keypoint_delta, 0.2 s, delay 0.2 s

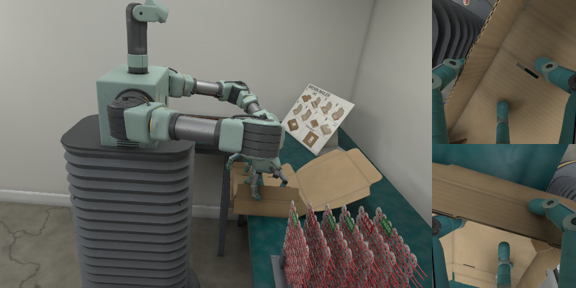R 213 586 947, 11 99 2, -95 10 30, 73, tips 0 -49 146, 45 18 146, -32 18 145. L 149 635 1150, -28 96 8, 50 8 86, 84, tips 0 53 147, 45 -27 146, -37 -24 146. Base. Camera 661, 3 41 91, 100 -7 0

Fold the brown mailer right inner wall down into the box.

R507504504453501482566496474t500512499i465488476m519489482 L503505499499499508495500500t500500500i494503500m484498501 B500500500
